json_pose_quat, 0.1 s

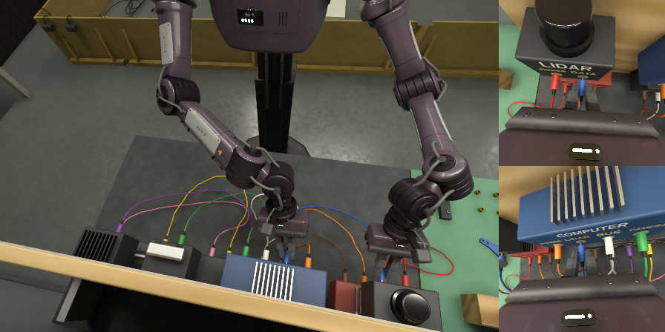R 620 126 1041, 56 19 -80, 0 -97 -24, 13. L 623 350 1042, 56 0 -83, 0 -100 0, 13. Base. Camera 732 104 1731, -43 -15 -89, -18 98 -7
{"right": {"position": [0.620, 0.126, 1.041], "rotation": [0.113, -0.949, 0.036, -0.293], "gripper": 0.013}, "left": {"position": [0.623, 0.350, 1.042], "rotation": [0.001, -0.956, 0.000, -0.295], "gripper": 0.013}, "base": [0.000, 0.000, 0.000]}

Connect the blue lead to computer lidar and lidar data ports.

{"right": {"position": [0.634, 0.126, 1.041], "rotation": [0.116, -0.947, 0.037, -0.297], "gripper": 0.000}, "left": {"position": [0.637, 0.351, 1.042], "rotation": [-0.001, -0.953, -0.002, -0.301], "gripper": 0.000}}
